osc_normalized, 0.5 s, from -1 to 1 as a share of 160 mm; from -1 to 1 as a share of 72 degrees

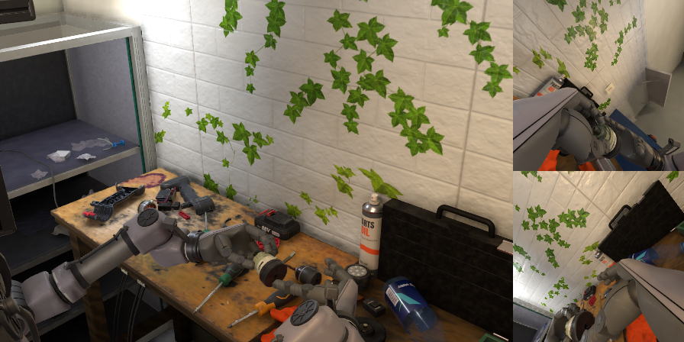R 550 -13 890, -13 99 -8, 98 12 -16, 96, tips 15 -12 123, 26 105 124, 5 106 125, -16 107 122, -40 102 103. L 515 91 881, 8 -100 -3, -97 -7 -25, 25, tips 15 -27 124, 22 -66 125, 5 -69 125, -12 -43 55, -28 -40 50. Base. Camera 97 -654 1462, 44 79 -43, 86 -50 -3

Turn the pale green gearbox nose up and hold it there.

[0.000, 0.000, 0.000, 0.000, 0.000, 0.000, -1.00, 0.000, 0.000, 0.000, 0.000, 0.000, 0.000, 0.000, 0.000, 0.000, 0.000, 0.000, 0.000, 0.000, 0.000, 0.000, -0.111, 0.271, 0.055, 0.244, -0.066, -0.114, 0.79, 0.005, -0.058, -0.032, 0.000, 0.035, -0.014, 0.000, 0.028, -0.019, 0.000, 0.000, 0.000, 0.000, 0.000, 0.000, 0.000, 0.000, 0.000]
